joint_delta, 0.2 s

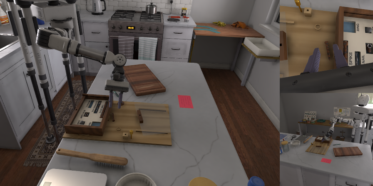R joints 43 106 -106 93 -115 81 85, 878 -92 987, 41 -48 -77, -54 -81 22, 32. Torso joints 686. Base. Camera 1512 -570 1570, -59 60 -54, 70 71 3

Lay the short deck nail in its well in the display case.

R500491492495491492501483 B500500500
